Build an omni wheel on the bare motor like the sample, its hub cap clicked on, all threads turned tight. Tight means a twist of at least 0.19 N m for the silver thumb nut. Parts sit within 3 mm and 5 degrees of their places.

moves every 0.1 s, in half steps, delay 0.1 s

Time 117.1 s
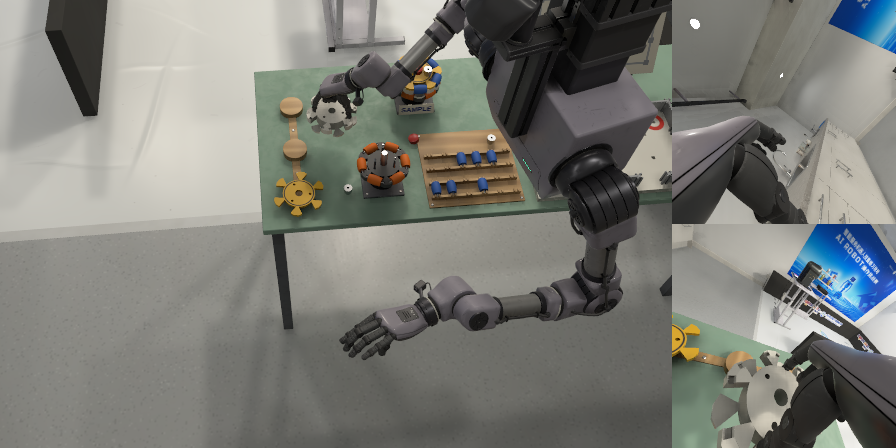C559 R503901586499600501406499533059t515496625i525596626m505544563r488542556l472540552e592816610 L520863393442565451569571512096t515512623i526395624m505394625r484394622l460398603e647857425

R579464426499514498500
R579464426499512498500
R580466423499512498500
R577468427499510498500
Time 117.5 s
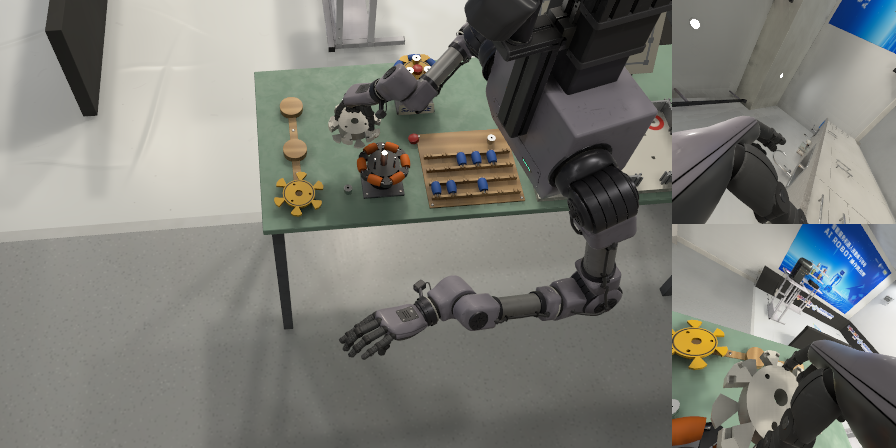C559 R519893570499600500409499542059t515496625i525596626m505544563r488542556l472540552e609822602 L520863393442565451569571512096t515512623i526395624m505394625r484394622l460398603e647857425

R574474426499510498500
R565490437500508500500
R551508450500506500500t502527501m500501500r500501500l500501499
R530522472
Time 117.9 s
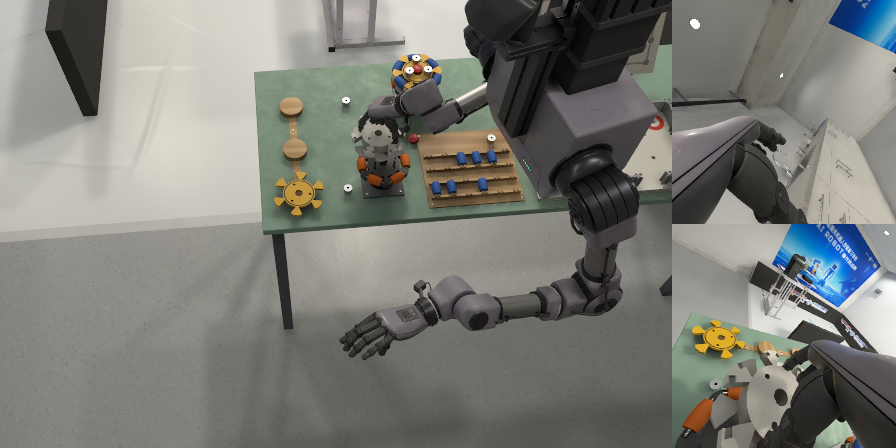C559 R534888556499600500413499548059t515496625i525596626m505544563r488542556l472540552e634835571 L520863393442565451569571512096t515512623i526395624m505394625r484394622l460398603e647857425

R510528489
R500520500
hold
hold
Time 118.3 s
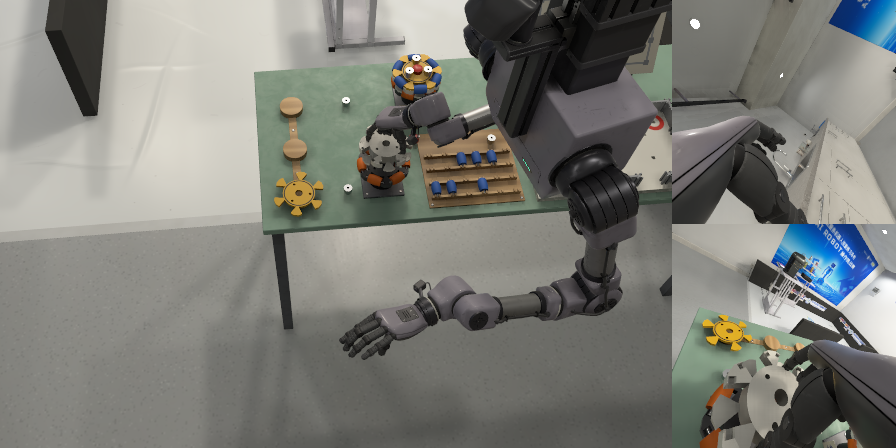C559 R538893552499600500413499549059t514496624i525596626m505545563r488543556l472541551e639837558 L520863393442565451569571512096t515512623i526395624m505394625r484394622l460398603e647857425

hold
hold
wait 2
R499500498500502500500
R498502497
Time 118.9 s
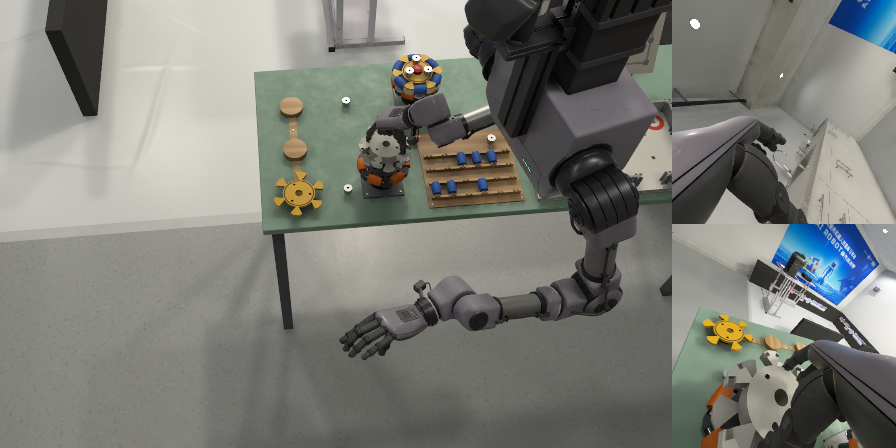C559 R538893552499600500413499549059t514496624i525596626m505545563r488543556l472541551e639837559 L520863393442565451569571512096t515512623i526395624m505394625r484394622l460398603e647857425

R498506497502502499500
R497508499t504527501
R498510501
R500508500
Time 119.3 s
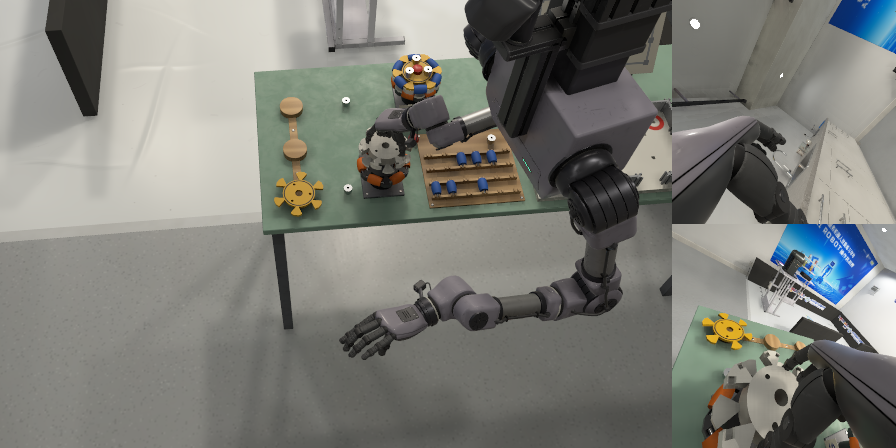C559 R538895551500600501414500551059t514496624i525596626m505545563r488543556l472541551e639838557 L520863393442565451569571512096t515512623i526395624m505394625r484394622l460398603e647857425

R500508500
R500510500
R500510500
R500508500
